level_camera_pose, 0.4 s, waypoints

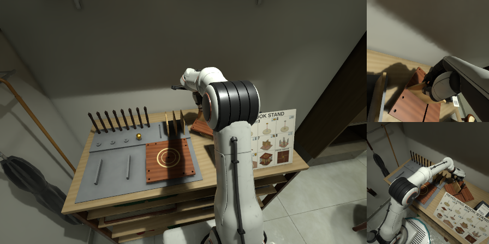R 117 587 773, 18 98 -4, 40 -3 92, 1, tips 21 56 176, 33 79 178, 7 78 178, -14 61 79, -31 59 72. Base. Camera 1568, 0 67 74, 100 0 0
R529647443518598496540497592001t500500500i500500500m500500500r500500500l500500500 B500500500

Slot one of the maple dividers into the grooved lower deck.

R529647444519598495540496592000t499537483i497481492m500481490l501500501
